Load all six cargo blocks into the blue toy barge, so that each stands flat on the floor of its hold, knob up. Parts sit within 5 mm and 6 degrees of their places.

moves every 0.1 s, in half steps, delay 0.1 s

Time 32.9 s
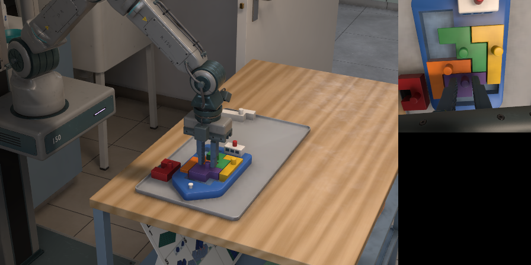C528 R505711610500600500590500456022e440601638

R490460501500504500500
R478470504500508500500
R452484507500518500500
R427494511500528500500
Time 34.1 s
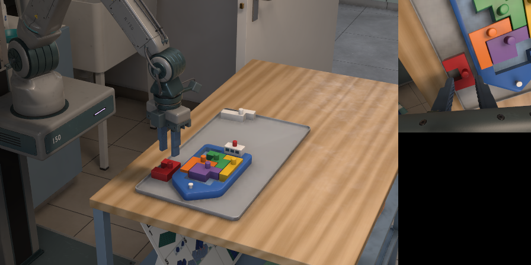C528 R481705614500600500572500430032e425587645

hold
hold
R500518500
R500536500
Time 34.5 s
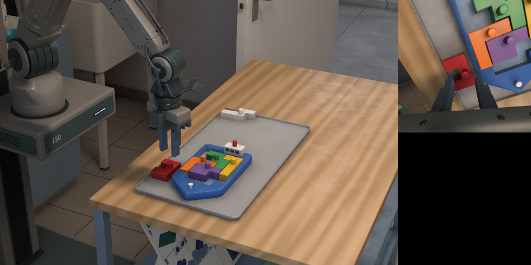C528 R481706614500600500572500430032e426587645

R500544500
R500540500
R500528500
R500518500500500500468
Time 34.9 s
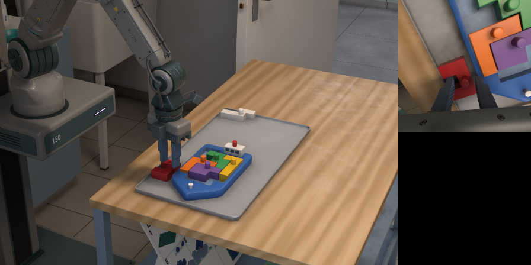C528 R481714613500600500572500430032e429590642

hold
hold
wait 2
R500490500
R500476500
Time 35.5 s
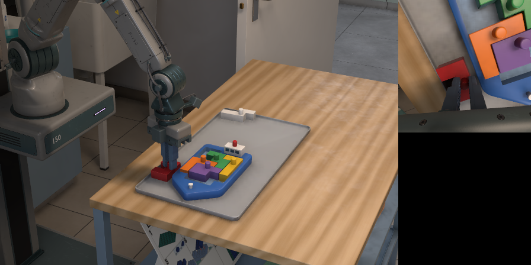C528 R481715613500600500572500430012e430591642

R500458500
R500448500
R502444502500510502500
R506444504500522502500
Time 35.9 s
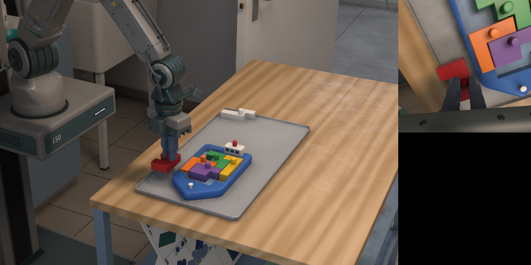C528 R481708614500600500572500430012e426588644

R513452509500544500500
R515464513500564500500
R519478517500580500500
R521492517500588500500
